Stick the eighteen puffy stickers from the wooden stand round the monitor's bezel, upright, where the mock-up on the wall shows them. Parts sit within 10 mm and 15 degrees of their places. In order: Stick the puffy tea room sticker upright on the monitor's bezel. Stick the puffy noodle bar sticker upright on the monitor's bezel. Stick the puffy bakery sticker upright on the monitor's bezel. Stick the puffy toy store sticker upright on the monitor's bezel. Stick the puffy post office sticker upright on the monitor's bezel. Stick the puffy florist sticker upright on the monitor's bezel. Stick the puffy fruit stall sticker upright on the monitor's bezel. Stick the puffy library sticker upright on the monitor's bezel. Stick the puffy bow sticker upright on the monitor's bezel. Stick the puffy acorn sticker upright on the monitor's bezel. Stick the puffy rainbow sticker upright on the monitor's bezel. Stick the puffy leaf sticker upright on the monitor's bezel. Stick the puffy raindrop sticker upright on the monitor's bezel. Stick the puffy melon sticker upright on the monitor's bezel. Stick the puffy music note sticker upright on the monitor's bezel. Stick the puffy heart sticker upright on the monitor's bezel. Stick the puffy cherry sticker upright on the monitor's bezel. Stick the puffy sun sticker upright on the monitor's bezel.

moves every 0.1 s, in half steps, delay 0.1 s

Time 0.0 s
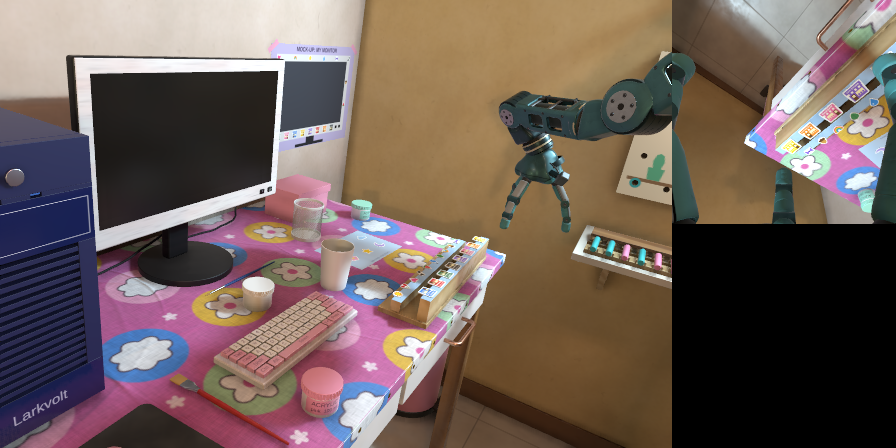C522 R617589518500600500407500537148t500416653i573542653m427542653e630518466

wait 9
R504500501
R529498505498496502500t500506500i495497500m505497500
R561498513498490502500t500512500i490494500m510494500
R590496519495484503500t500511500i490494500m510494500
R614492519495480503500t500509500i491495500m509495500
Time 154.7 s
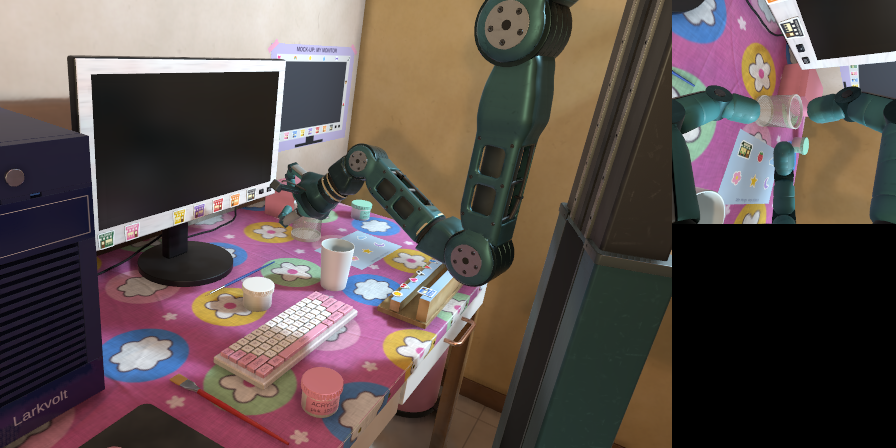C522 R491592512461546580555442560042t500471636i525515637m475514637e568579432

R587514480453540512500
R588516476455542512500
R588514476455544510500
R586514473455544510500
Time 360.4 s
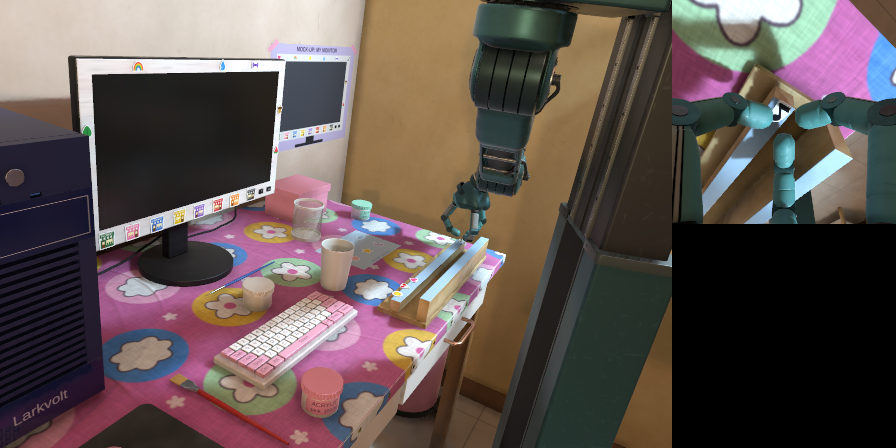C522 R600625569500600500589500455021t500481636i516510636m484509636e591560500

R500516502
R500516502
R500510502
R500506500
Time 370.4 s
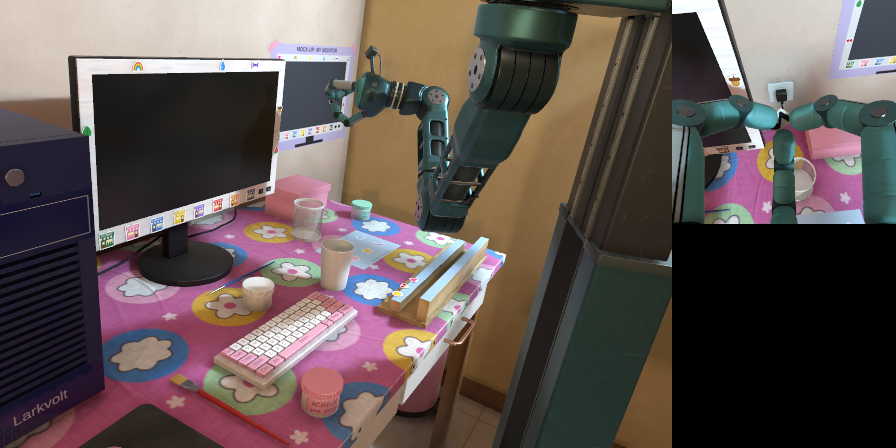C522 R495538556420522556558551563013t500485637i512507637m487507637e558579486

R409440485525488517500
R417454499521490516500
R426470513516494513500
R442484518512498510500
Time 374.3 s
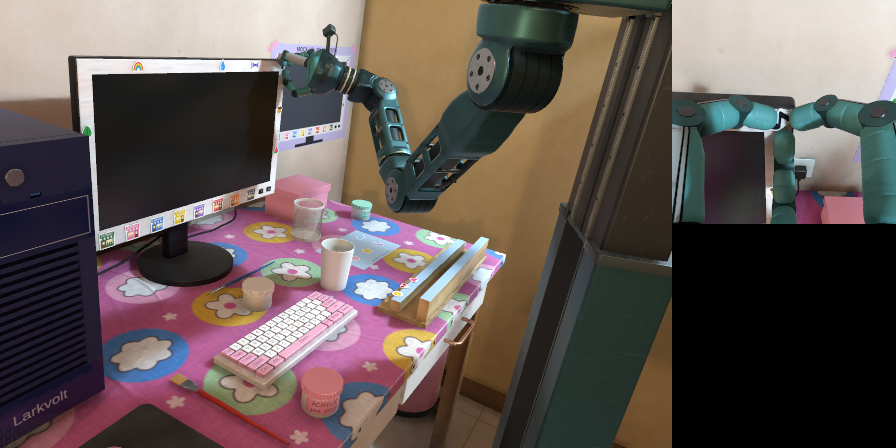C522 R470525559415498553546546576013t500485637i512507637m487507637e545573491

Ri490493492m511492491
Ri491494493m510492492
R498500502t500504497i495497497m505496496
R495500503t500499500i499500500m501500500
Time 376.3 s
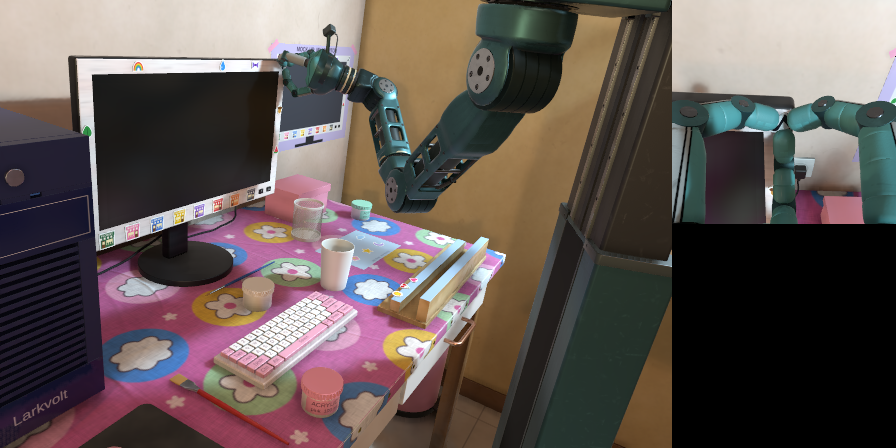C522 R470525559415498553546546576010t500486637i511506636m488507637e545573492

hold
hold
R503500496
R509500494
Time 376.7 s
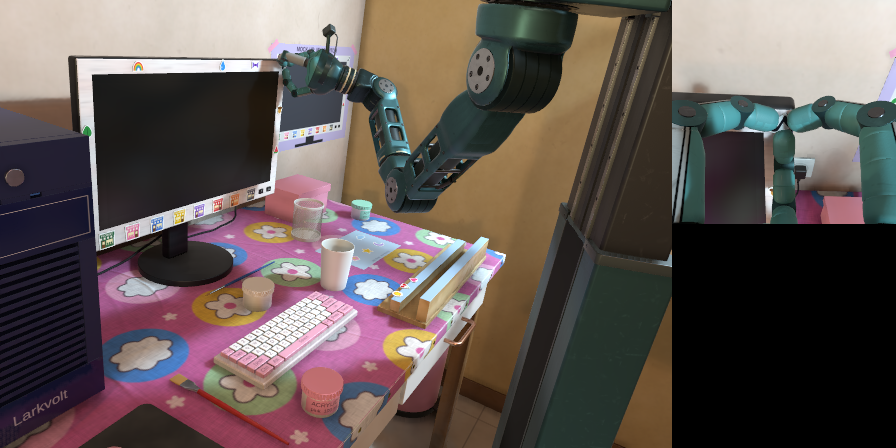C522 R470525559415498553546546576010t500486636i511506636m488507637e545573491

R516500491
R521500488
R523500486
R523500484
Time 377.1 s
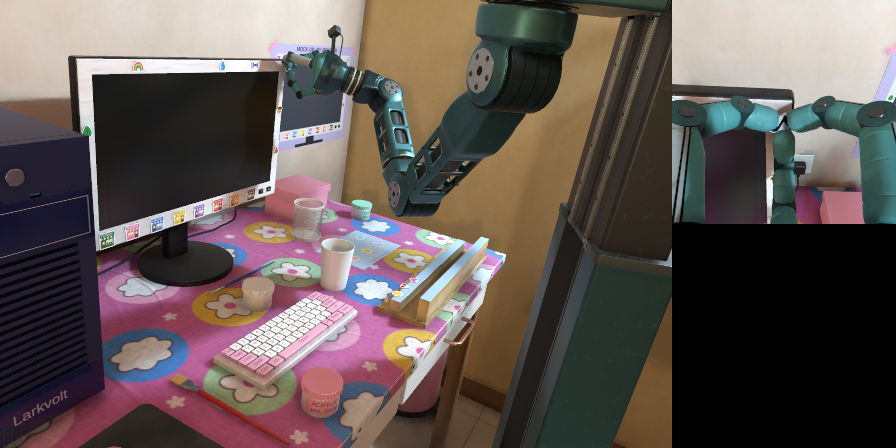C522 R474526557415498553546546576010t500486636i511506636m488507637e547575490

R516500491
hold
hold
hold
R500496500
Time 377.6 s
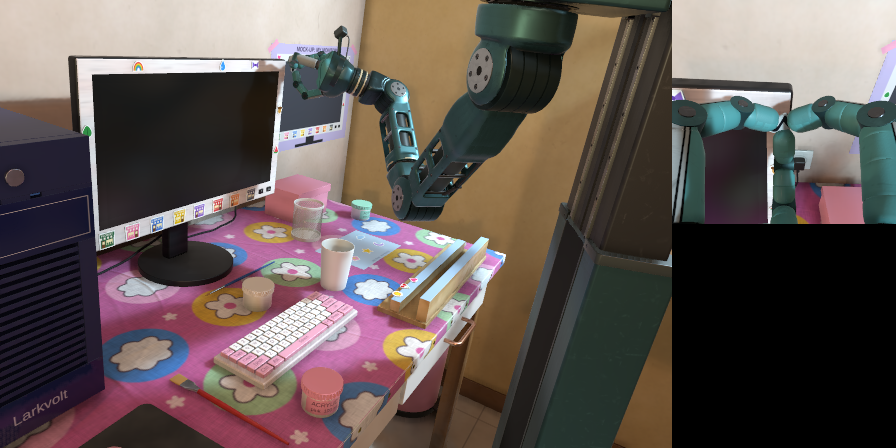C522 R476526556415498553546546576010t500486636i511506636m488507637e548576489

R500482498e500482500
R500464498e500464500
R500454500e500454502
R500450500e499454504
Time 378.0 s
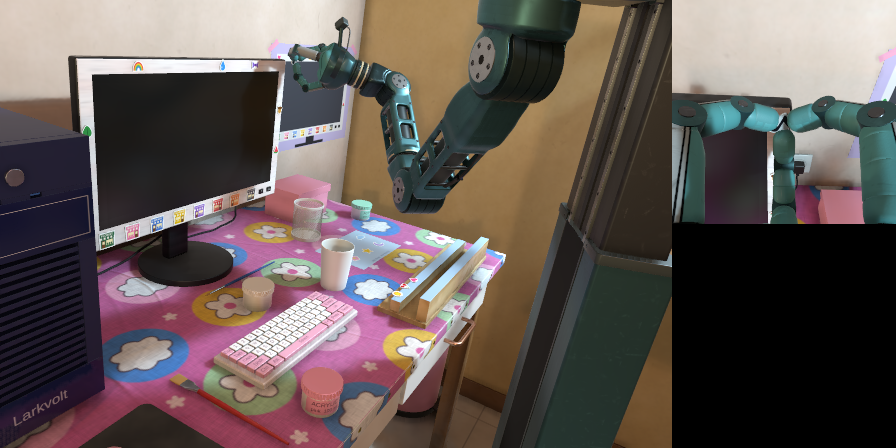C522 R476519555415498553546546576010t500486636i511506636m488507637e548569489

R500452500e499456504
R500460500e500460500
R500476500e501466494
hold
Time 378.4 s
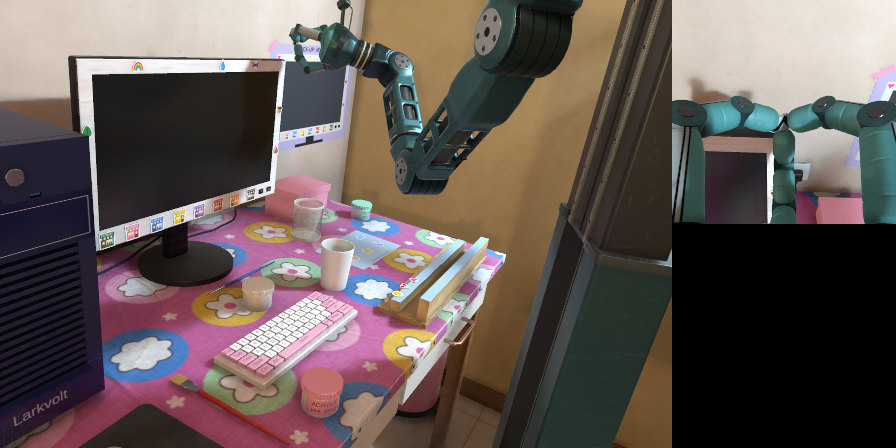C522 R476510556415498553546546576010t500486636i511506636m488507637e548560489

hold
hold
hold
hold
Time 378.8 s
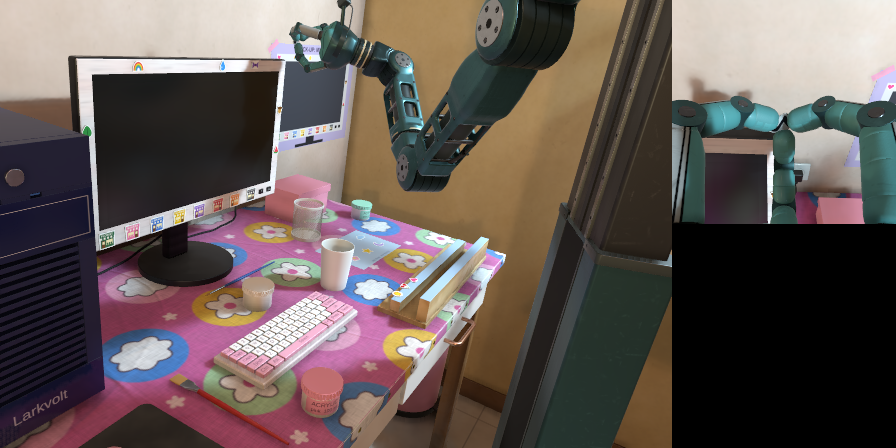C522 R476510556415498553546546576010t500486636i511506636m488507637e548560489

R516518493497502495500
R533542488492504490500
R552566481484506485500
R563580477479508480500
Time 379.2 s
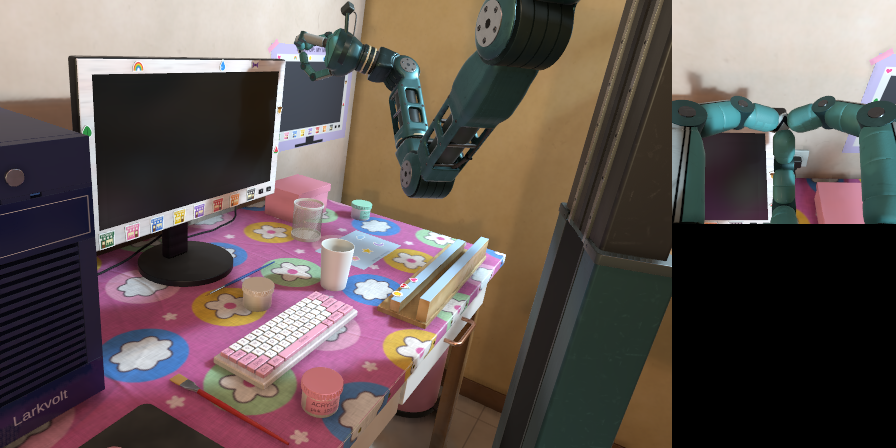C522 R483519553417508555552547572010t500486636i511506636m488507637e552564484

R570588472478510478500
R571592470476510477500
R571594468474510475500
R571592468474512475500
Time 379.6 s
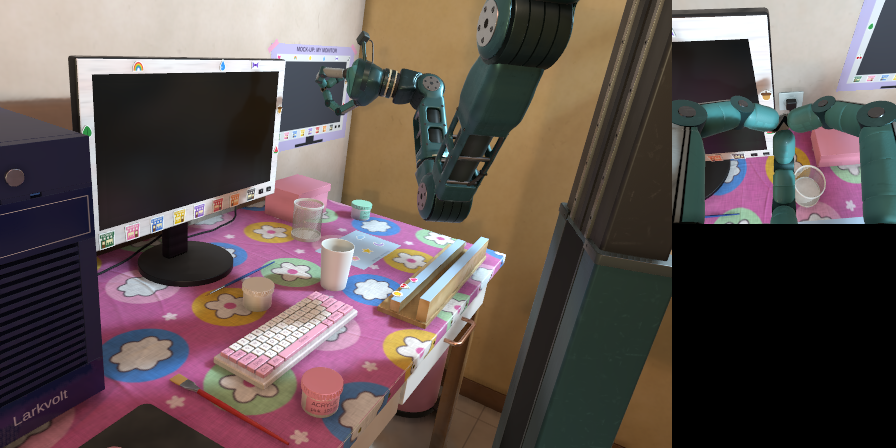C522 R499540547424531557565549559010t500486636i511506636m488507637e560571473

R573590467474514475500
R574590465474514475500
R572588465474514475500
R572588463472516474500t500501499i499500500m503497497
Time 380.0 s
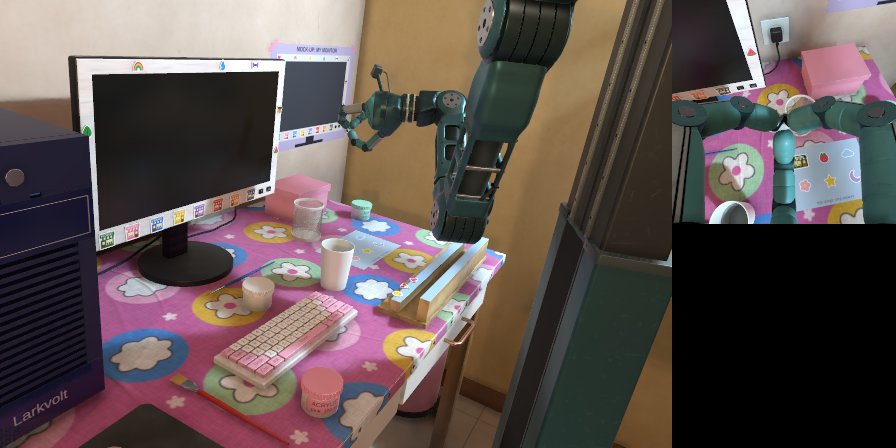C522 R515560539439555556579545542010t500486636i511506636m488507637e564576461

R572588463472516474500
R570586462472516474500
R572584461470516474500
R573582459470516474500
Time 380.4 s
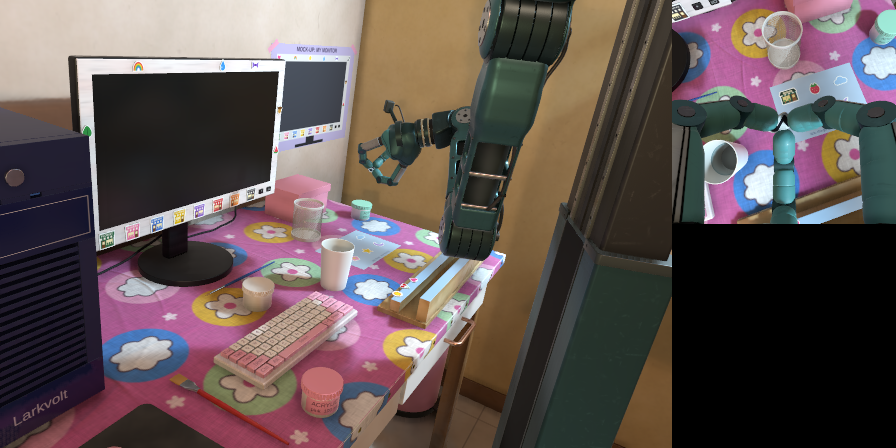C522 R532580530457576549590536523010t500486636i511506636m488507636e566578451

R573582459470516474500
R573584457470516474500
R573582457468516474500
R571580456468516474500m502498498
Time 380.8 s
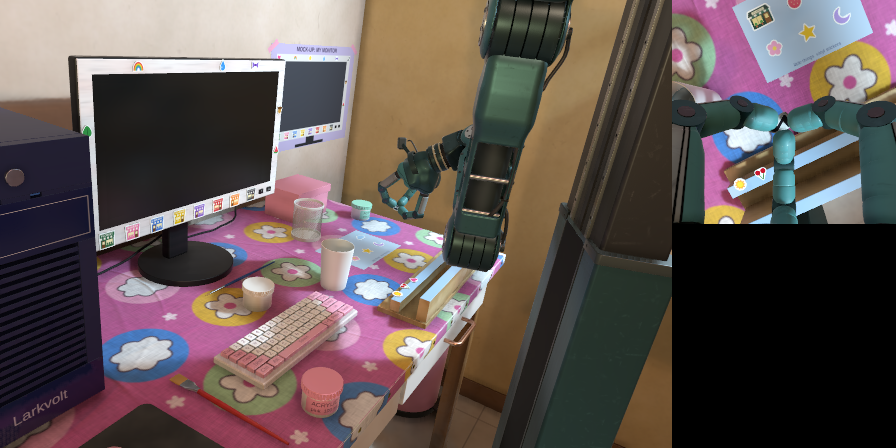C522 R548598520478592533598521505010t500486636i511506636m488507636e565579445

R567580458468514474500
R560578464470510476500
R546572474471504482500
R529568485474498487500
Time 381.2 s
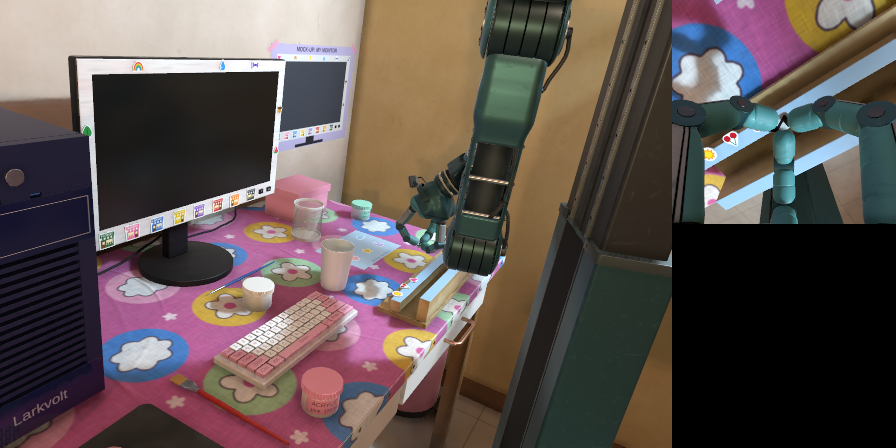C522 R562616512496599512600505494010t500486636i511506636m488507636e565579443

R518556493479496492500
R509544498485496495500
R502524498493498497500m502498499
hold
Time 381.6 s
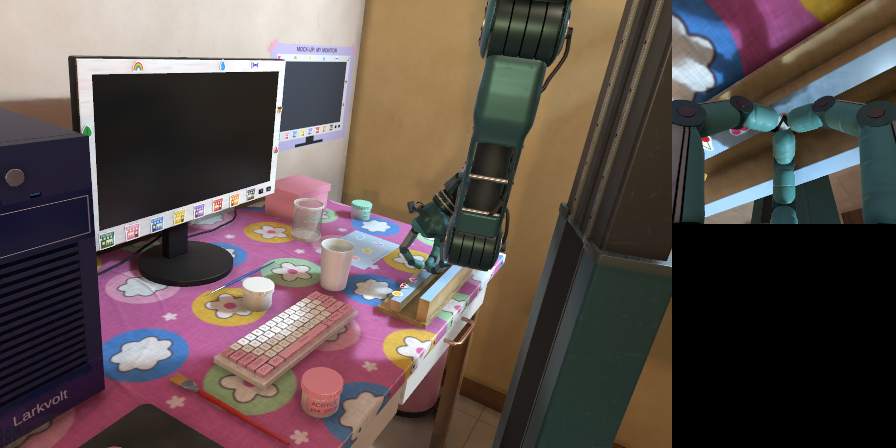C522 R564626510500600500600500497010t500486636i511506636m488507636e566579447

hold
R502506498
R502514498
R500514500
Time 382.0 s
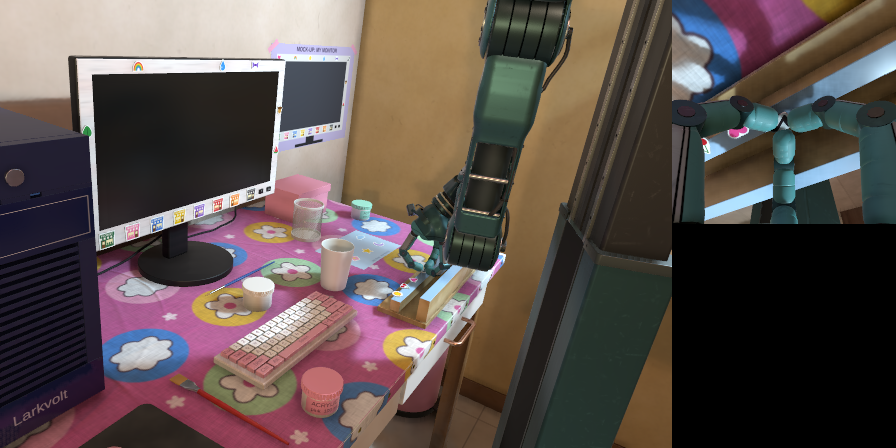C522 R565627510500600500600500497010t500486636i511506636m488507636e566579446

R500510500m502498498
Rm501498499
Ri499499499m501498499
Rm501498499
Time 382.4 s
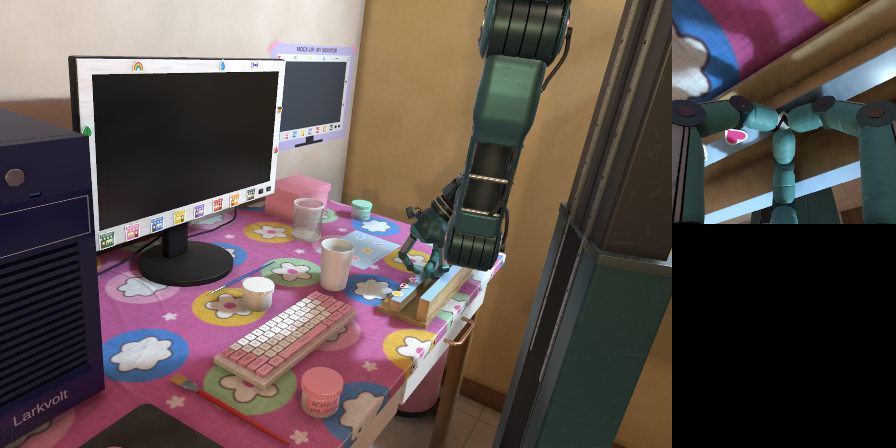C522 R564628510501600500600499496010t500485636i511506636m489507636e566579446

Rm501498499
R500500500500500500500m501498499
Rm501498499
Rm501498499
Rm501498499
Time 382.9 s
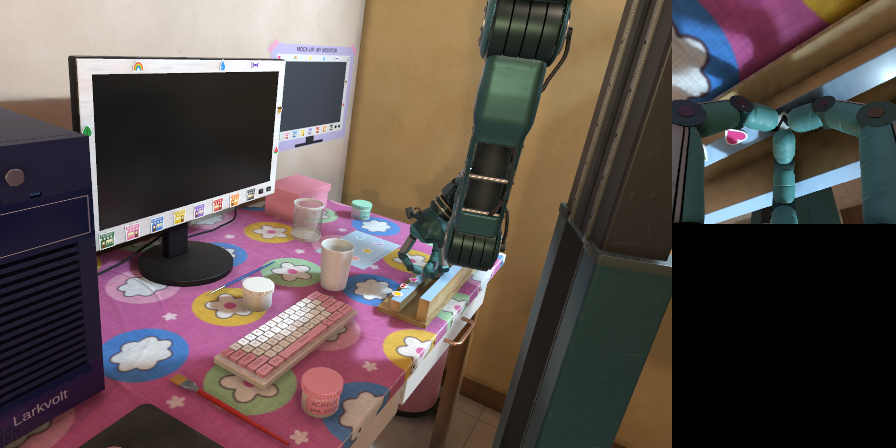C522 R564628510501600500600499496010t500485636i511506636m488507636e566579446

Ri499499499m501498499
Rt500501500i500500499m500499500
Rt500499500i501500500
Ri501501500m499501500
Rt500498500i502501501m498501500
